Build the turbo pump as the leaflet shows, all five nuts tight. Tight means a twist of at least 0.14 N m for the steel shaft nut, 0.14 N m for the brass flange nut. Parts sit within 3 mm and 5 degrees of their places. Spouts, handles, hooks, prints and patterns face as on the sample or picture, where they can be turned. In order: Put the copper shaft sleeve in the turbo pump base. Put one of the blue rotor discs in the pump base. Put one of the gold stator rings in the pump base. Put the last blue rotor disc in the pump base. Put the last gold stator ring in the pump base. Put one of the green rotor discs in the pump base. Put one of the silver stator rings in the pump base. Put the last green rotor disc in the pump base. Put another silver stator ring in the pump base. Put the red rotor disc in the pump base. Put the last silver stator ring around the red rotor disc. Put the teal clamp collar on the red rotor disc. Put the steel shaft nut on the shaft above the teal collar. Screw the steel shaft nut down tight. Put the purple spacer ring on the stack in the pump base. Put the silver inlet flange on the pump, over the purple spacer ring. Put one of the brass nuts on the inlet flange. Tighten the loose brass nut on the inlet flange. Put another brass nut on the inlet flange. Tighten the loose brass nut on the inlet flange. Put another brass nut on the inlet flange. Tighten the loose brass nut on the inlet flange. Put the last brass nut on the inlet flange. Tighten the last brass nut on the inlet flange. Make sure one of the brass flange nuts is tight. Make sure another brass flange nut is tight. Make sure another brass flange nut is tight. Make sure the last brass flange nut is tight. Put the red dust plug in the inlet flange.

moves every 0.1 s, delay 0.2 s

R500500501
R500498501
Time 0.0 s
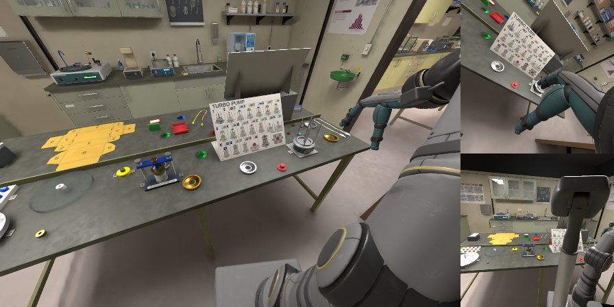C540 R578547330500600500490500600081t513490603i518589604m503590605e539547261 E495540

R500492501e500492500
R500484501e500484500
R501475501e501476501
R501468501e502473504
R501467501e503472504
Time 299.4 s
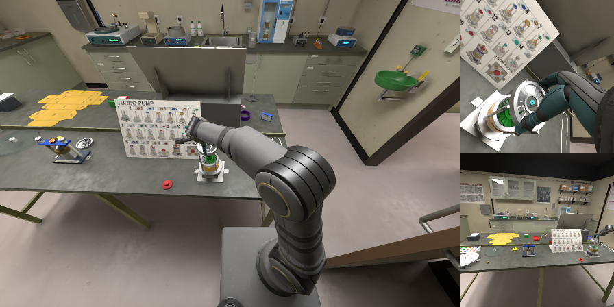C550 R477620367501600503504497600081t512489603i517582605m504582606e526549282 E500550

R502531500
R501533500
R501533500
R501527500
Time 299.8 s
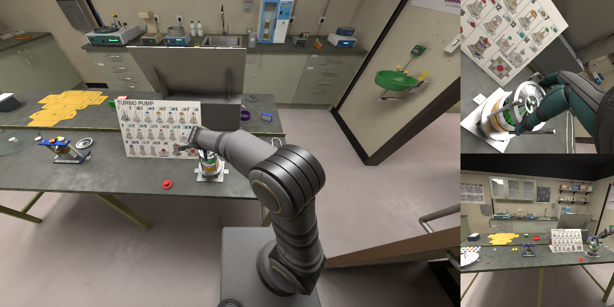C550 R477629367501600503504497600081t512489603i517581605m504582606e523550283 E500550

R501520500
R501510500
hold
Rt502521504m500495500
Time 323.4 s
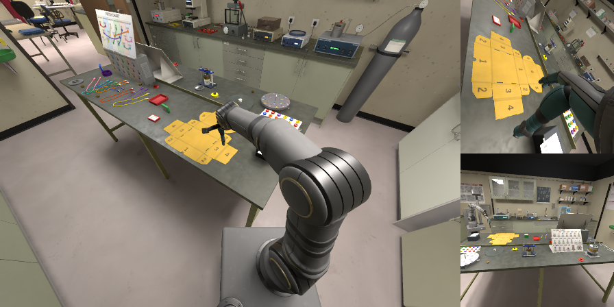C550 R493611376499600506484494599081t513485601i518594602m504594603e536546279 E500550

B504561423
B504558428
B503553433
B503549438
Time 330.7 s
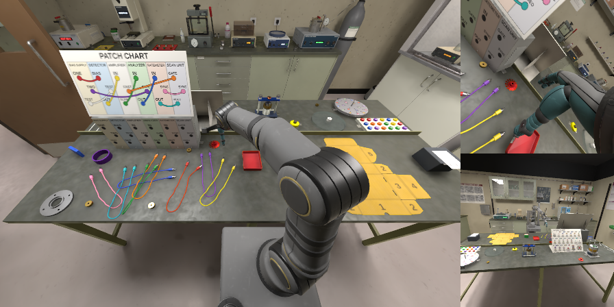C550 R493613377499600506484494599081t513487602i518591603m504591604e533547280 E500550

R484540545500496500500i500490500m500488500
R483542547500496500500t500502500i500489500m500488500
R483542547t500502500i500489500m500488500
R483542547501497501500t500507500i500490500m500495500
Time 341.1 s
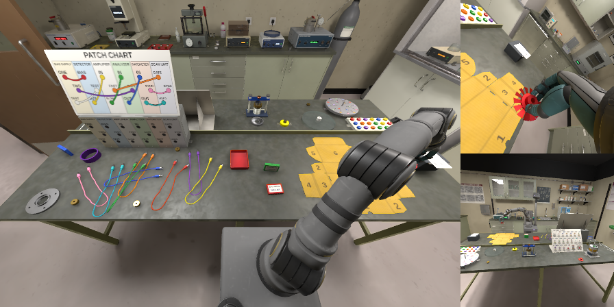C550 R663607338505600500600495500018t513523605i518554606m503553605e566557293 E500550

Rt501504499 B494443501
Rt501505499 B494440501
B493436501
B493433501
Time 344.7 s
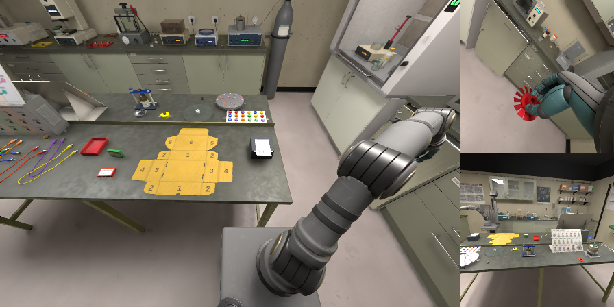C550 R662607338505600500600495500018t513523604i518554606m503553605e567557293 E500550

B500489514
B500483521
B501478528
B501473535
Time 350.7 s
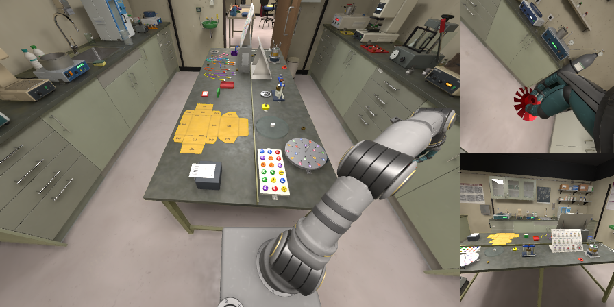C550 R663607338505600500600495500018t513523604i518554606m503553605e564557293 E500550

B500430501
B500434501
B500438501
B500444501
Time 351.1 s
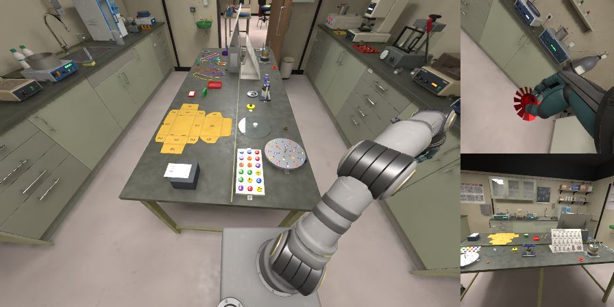C550 R663607338505600500600495500018t513523604i518554606m503553605e564557293 E500550

B500449501
B500455501
B500460501
B500467501
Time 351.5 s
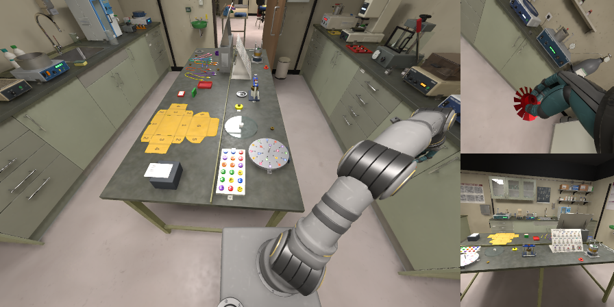C550 R662607338505600500600495500018t513523604i518554606m503553605e565557293 E500550

B500473500
B500480500
B500487500
hold
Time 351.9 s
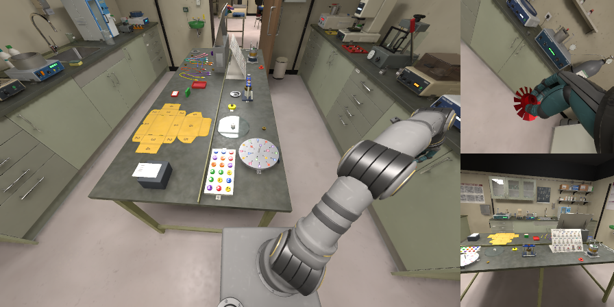C550 R662607338505600500600495500018t513523604i518554606m503553605e566557293 E500550

B500497503
B500494509
B500488516
B501482523
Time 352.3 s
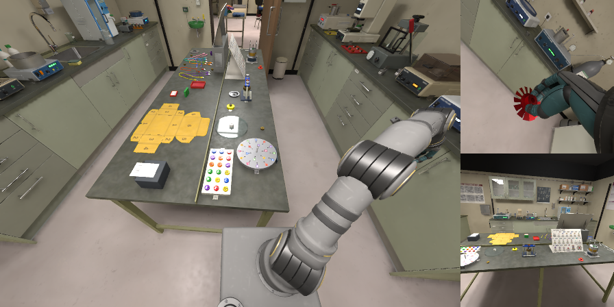C550 R663606338505600500600495500018t513523604i518554606m503553605e568557293 E500550

B501477530
B501472537
B501467544
B502462550
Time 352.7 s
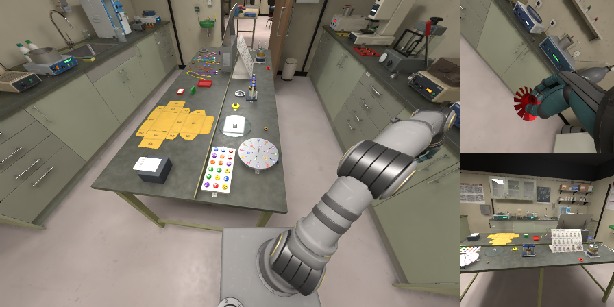C550 R663607338505600500600495500018t513523604i518554606m503553605e567557293 E500550

B502458556
B502454562
B503450568
B504447572
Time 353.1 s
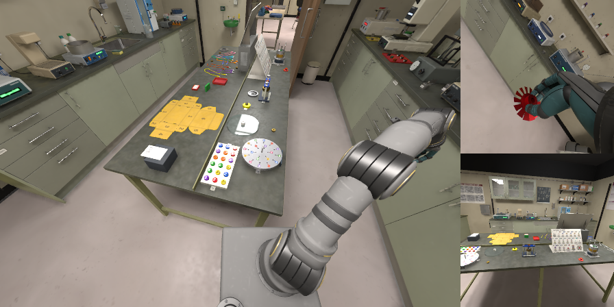C550 R663607338505600500600495500018t513523604i518554606m503553605e566557293 E500550

B504443576
B504440580
B505438584
B505436586
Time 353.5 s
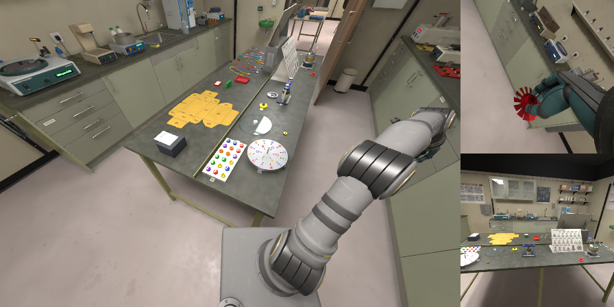C550 R663607338505600500600495500018t513523604i518554606m503553605e566557293 E500550

B505434588
B505433590
B506432592
B506431592
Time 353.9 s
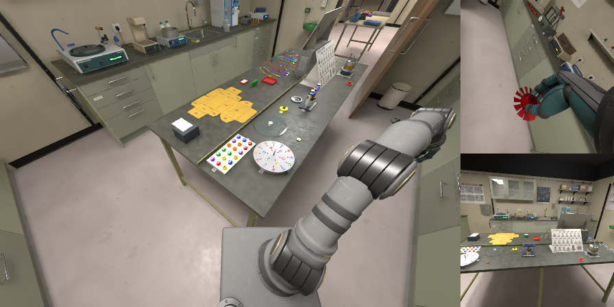C550 R663607338505600500600495500018t513523604i518554606m503553605e566557293 E500550

B506431592
B506432591
B506433590
B505435588
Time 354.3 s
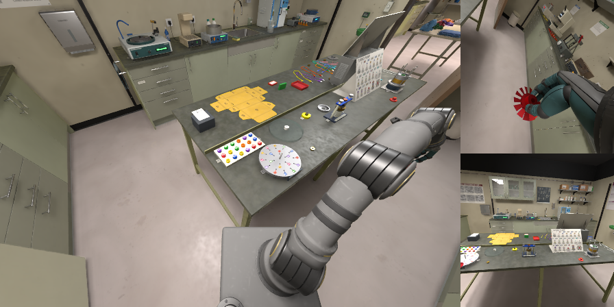C550 R662607338505600500600495500018t513523604i518554606m503553605e565557293 E500550

B505437586
B505439583
B504441580
B504443576
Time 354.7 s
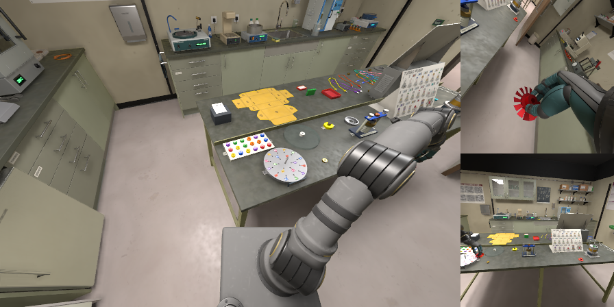C550 R663607338505600500600495500018t513523604i518554606m503553605e566557293 E500550

B503447571
B503451566
B502455561
B502459555
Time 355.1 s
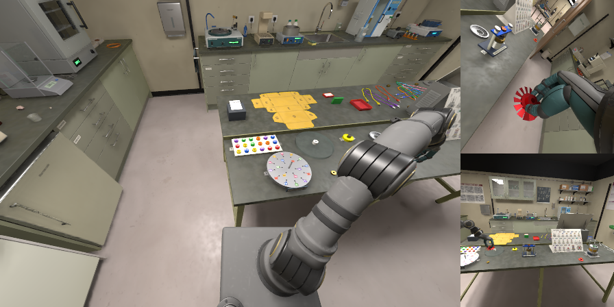C550 R662607338505600500600495500018t513523604i518554606m503553605e566557293 E500550

B502463549
B502468542
B501473536
B500479529
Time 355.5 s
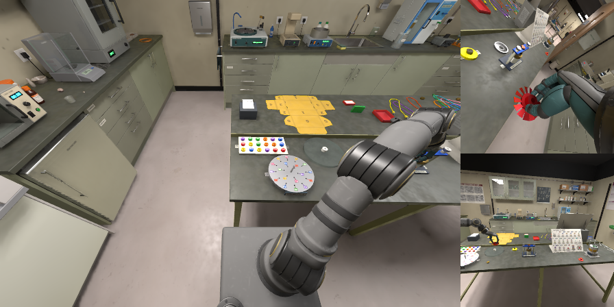C550 R662607338505600500600495500018t513523604i518554606m503553605e566557293 E500550

B500484522
B500489515
hold
hold
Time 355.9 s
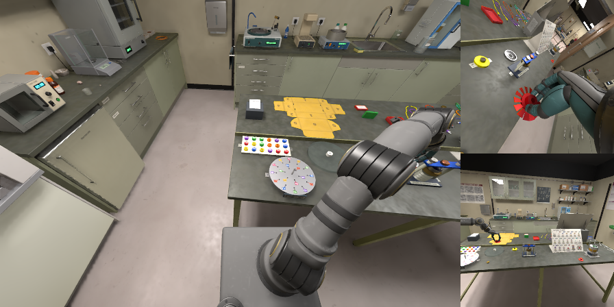C550 R662607338505600500600495500018t513523604i518554606m503553605e567557293 E500550

hold
hold
hold
hold
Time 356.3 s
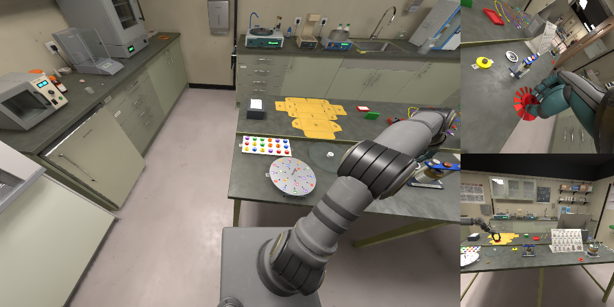C550 R663607338505600500600495500018t513523604i518554606m503553605e568557293 E500550

B500499500
B500495500
B500490499
B500485499
B500480498
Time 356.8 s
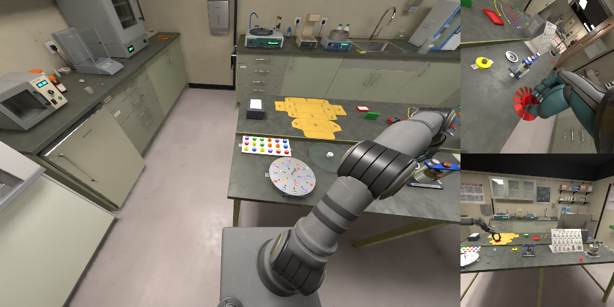C550 R663606338506600500600494500018t513523604i518554606m503553605e568557293 E500550

B500475498
B501470498
B501466498
B501462497
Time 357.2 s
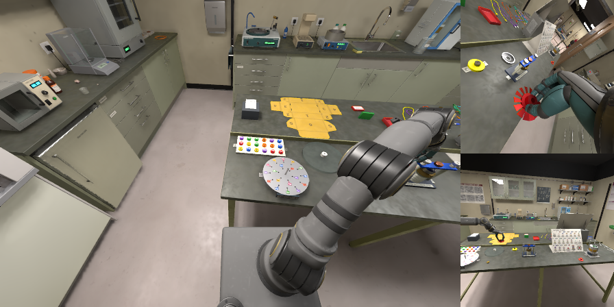C550 R663607338505600500600495500018t513523604i518554606m503553605e566557293 E500550

B500458497
B500453497
B500449496
B501445496
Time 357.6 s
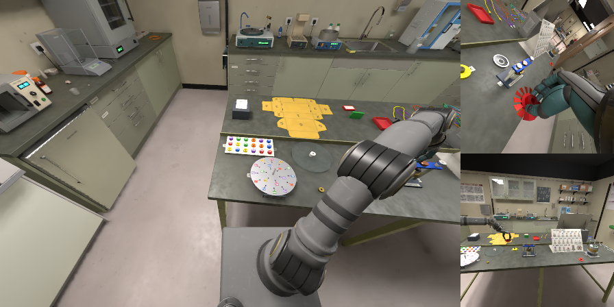C550 R663607338505600500600495500018t513523604i518554606m503553605e566557293 E500550

B501442496
B501438496
B500435495
B500432495
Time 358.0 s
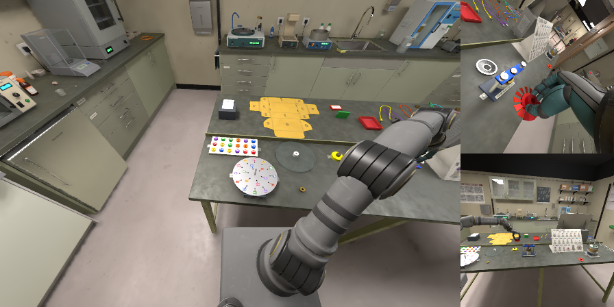C550 R663607338505600500600495500018t513523604i518554606m503553605e565557293 E500550

B500430495
B501427495
B501425494
B501423494
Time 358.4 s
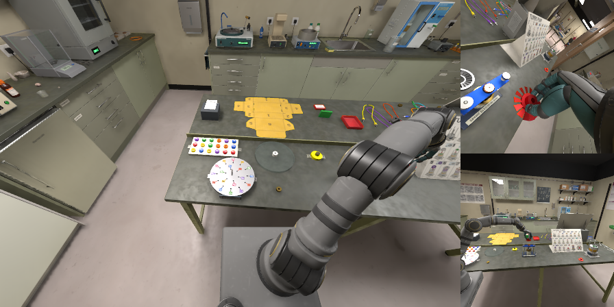C550 R663607338505600500600495500018t513523604i518554606m503553605e564557293 E500550

B500422494
B501420494
B501419494
B501419494
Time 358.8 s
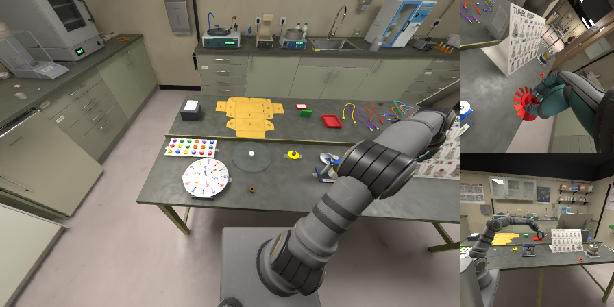C550 R663607338505600500600495500018t513523604i518554606m503553605e564557293 E500550

B500419494
B500419494
B501418494
B501419494
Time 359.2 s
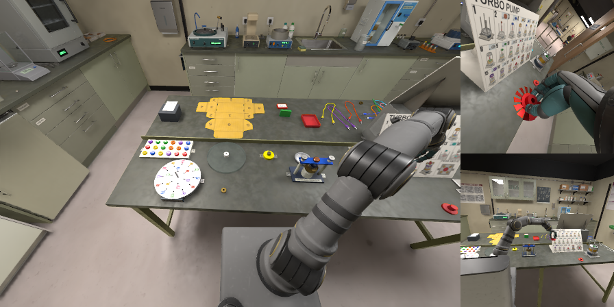C550 R663607338505600500600495500018t513523604i518554606m503553605e563557293 E500550

B501420494
B500421494
B501422495
B501424495
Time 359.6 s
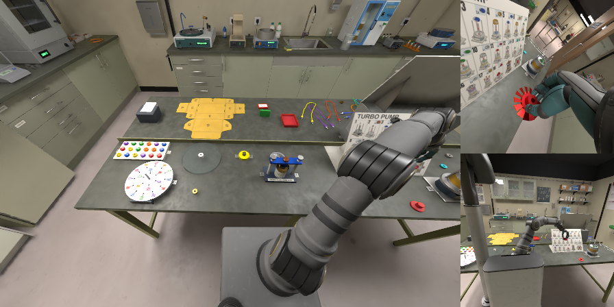C550 R663607338505600500600495500018t513523604i518554606m503553605e563557293 E500550

B501427495
B500429494
B500431495
B500434495
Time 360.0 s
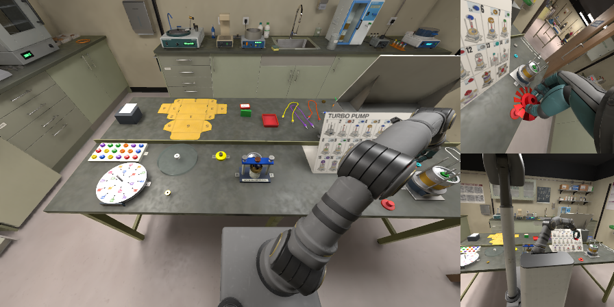C550 R662607338505600500600495500018t513523604i518554606m503553605e564557293 E500550

B501437495
B501440495
B501444496
B500448497
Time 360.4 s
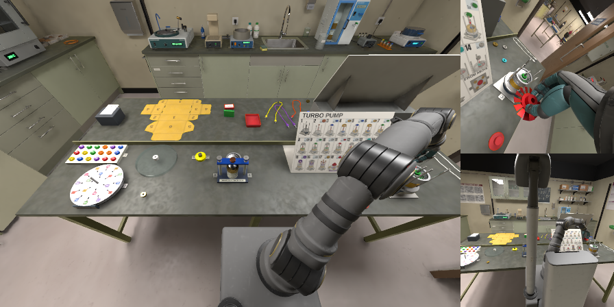C550 R663607338505600500600495500018t513523604i518554606m503553605e564557293 E500550

B500452497
B500455497
B501460497
B501464497
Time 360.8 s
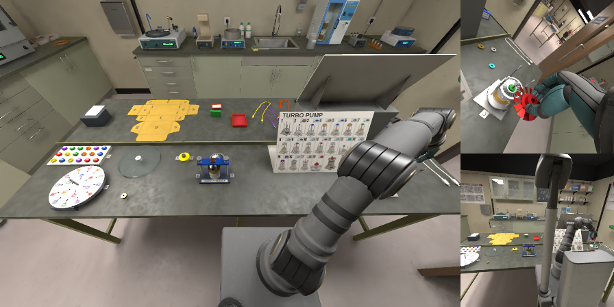C550 R662607338505600500600495500018t513523604i518554606m503553605e565557293 E500550

B501469497
B500473498
B500478499
B500483499
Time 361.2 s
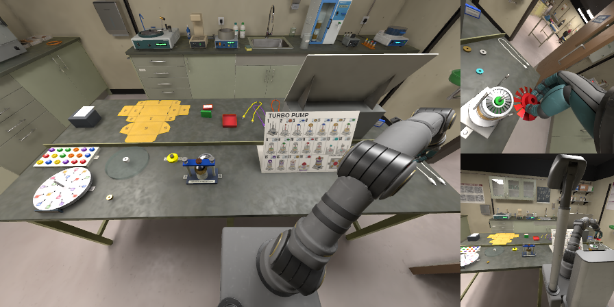C550 R662607338505600500600495500018t513523604i518554606m503553605e566557293 E500550

B500489499
B500493499
hold
hold
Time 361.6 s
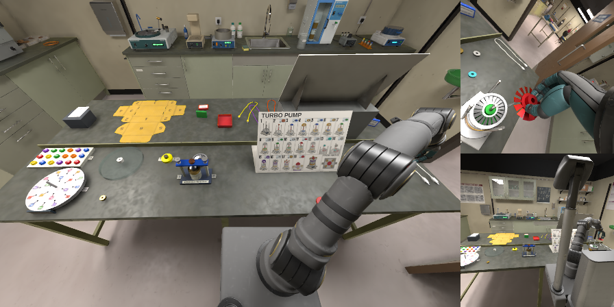C550 R662607338505600500600495500018t513523604i518554606m503553605e567557293 E500550

hold
R495500510500499500500
R493503519
R490509527500498500500
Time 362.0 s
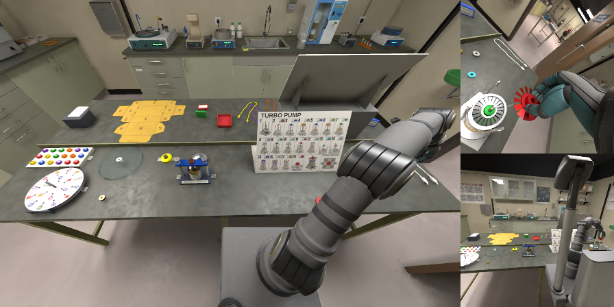C550 R663607338505600500600495500018t513523604i518554606m503553605e568557293 E500550

R490516526
R493523519
R496528510500499500500
R498528504
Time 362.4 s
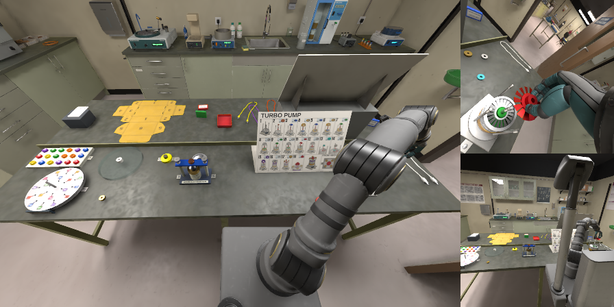C550 R660610346505600500600495502018t513523604i518554606m503553605e567559296 E500550

R499526501
R499517500
R500509500
hold
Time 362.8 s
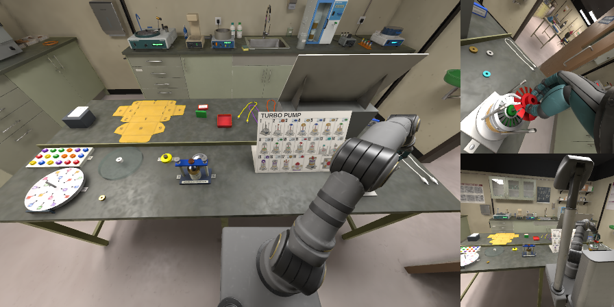C550 R659619347505600500600495502018t513523604i518554606m503553605e567560298 E500550

hold
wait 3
R500504500
R499509500
R499513501
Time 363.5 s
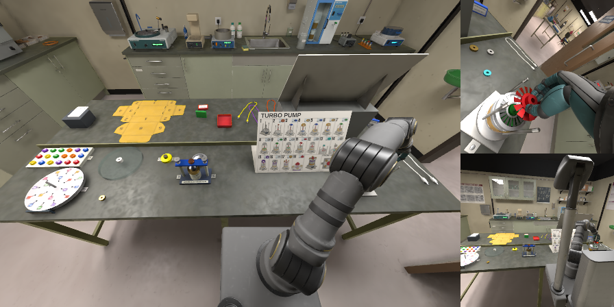C550 R659621347505600500600495502018t513523604i518554606m503553605e567561299 E500550

R499514501
R500514501
R500515500
R500518500
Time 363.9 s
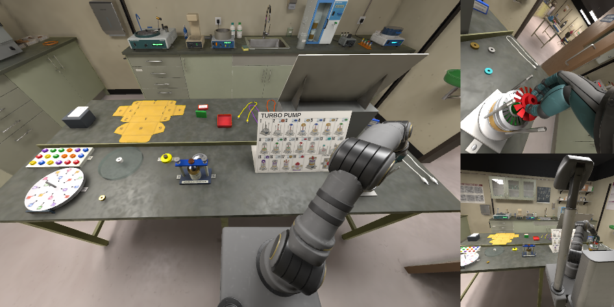C550 R659625347505600500600495502018t513523604i518554606m503553605e567561300 E500550

R500521500
R500520500
R500521500
R500522500t500506499i500495499m500499500
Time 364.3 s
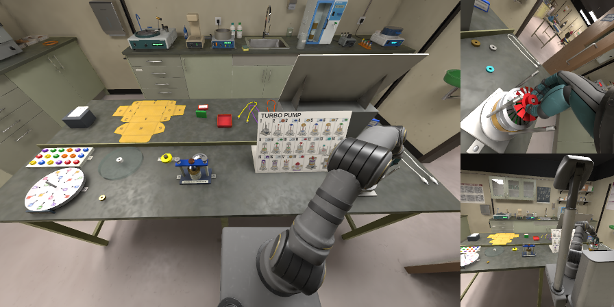C550 R659629348506600501600494503017t513523604i518553605m503552605e568562301 E500550

Rt500508499i499494499
Rt500509498i499493498m500498499
Rt500510498i499492498
Rt501511498
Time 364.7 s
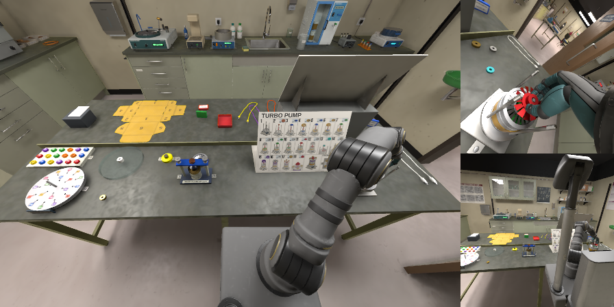C550 R660629348507600502600493503017t513523604i518554606m503552605e569562302 E500550

hold
R501516499
R501505499
R501500499
R501500498
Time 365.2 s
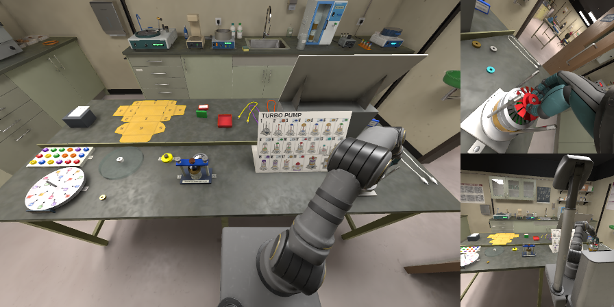C550 R659629348506600502600494503017t513524604i517554605m503552604e569562302 E500550

hold
R501501499t500510498
R502501500t500508498i500493498
R502501501t500507498i500494498m500499500
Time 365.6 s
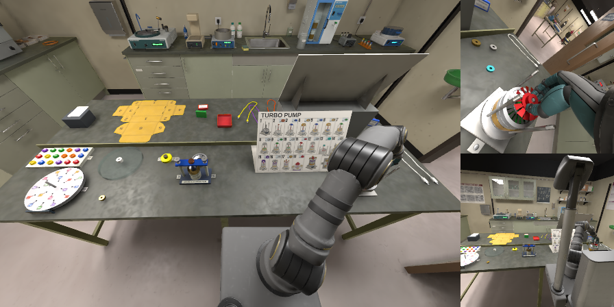C550 R658628347505600501600495503016t513524604i517554606m503552605e568562300 E500550

R501501501t500505499i500495499
R499502500t500505499i500497499m500501500
hold
R499502499
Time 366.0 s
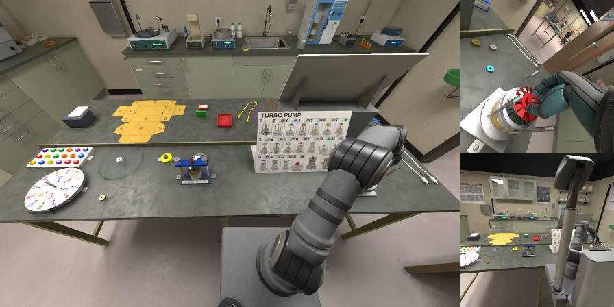C550 R659628347505600501600495503017t513523604i518553606m503552605e568562301 E500550

R501502499t501506499i500495499m500499500
Rt501509497i499492498m500497499
R501503500t501510497
hold
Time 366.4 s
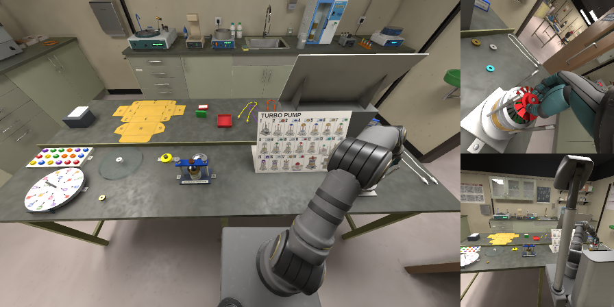C550 R658628347505600501600495503017t513524604i518554606m503553605e568562301 E500550

hold
R501501500t501511498i500492498
R501499500
R501499501
R501500501t501509498i499493498m500499500
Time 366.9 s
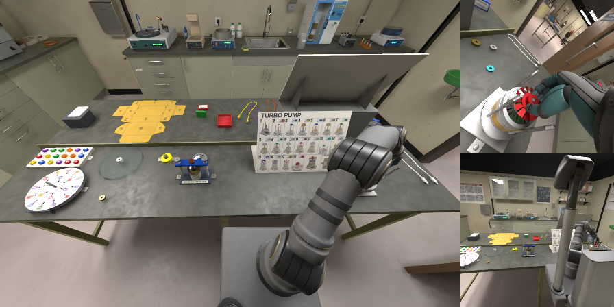C550 R659628347505600501600495503016t513524604i518553606m503552604e568562301 E500550

Rt501506499i499495499m500500501
R499501500t501504499i500496499
R499501499
R500501499t501503499i500497499
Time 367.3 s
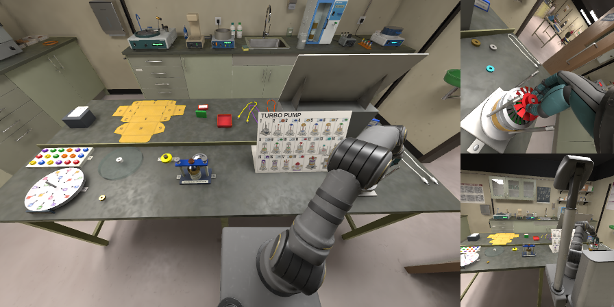C550 R659628347505600500600495502017t513524605i518554606m503552605e568562301 E500550

R501501499m501500500
R502500500t500502499
R502500501
R501500502i500498500
